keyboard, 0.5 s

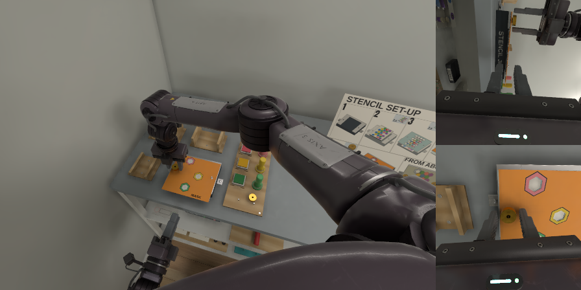R -160 639 395, 0 100 0, 98 0 -18, 36. L -138 660 208, 27 -1 96, 0 -100 -1, 18. Base. Head -18 52. Camera 1554, 0 79 61, 100 0 0

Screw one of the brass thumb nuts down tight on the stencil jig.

R> q60
